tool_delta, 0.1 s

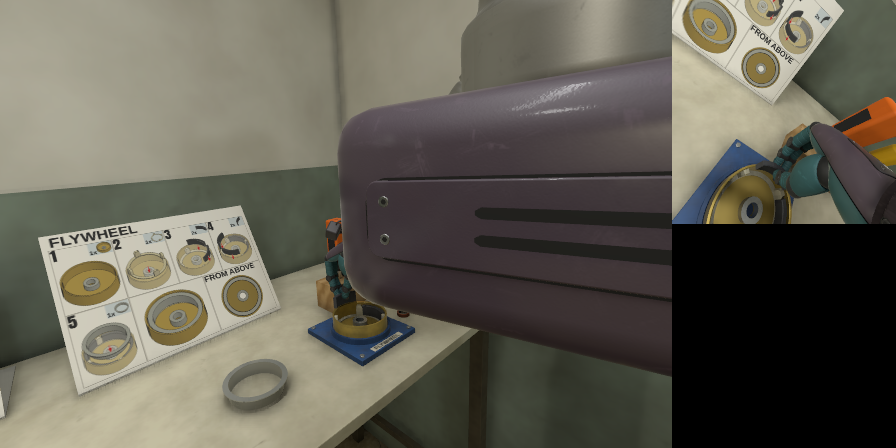R -5 293 682, 0 100 0, -66 0 75, 1, tips 15 38 125, 23 55 125, 7 53 127, -11 43 56, -22 42 51. Base. Camera 374, -1 20 98, 100 7 0

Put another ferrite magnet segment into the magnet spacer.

R501500501498499498499t500512496i500494498m499494497r500500500l501499501 B500500500
